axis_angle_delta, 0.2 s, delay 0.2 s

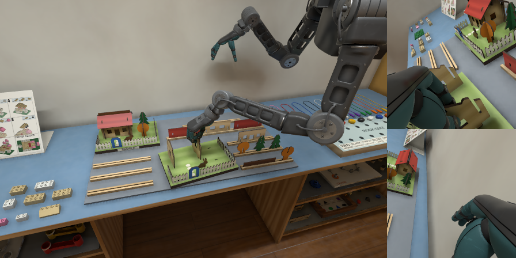R 459 -160 356, 0 0 -100, 100 0 0, 96, tips 15 -12 123, 21 106 124, 4 106 125, -13 107 122. L 501 243 119, 2 -9 -100, -88 -48 3, 0, tips 15 -39 124, 21 -54 124, 4 -52 123, -10 -40 67. Base. Camera 310 996 705, 21 -80 -57, -96 -26 0

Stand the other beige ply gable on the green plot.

left position: 0.0 0.0 -0.4; thumb: -0.1 -1.2 -0.4; index: 0.0 0.6 -0.2; middle: 0.0 0.6 -0.3; ring: 0.0 0.0 0.0
base: 0.0 0.0 0.0
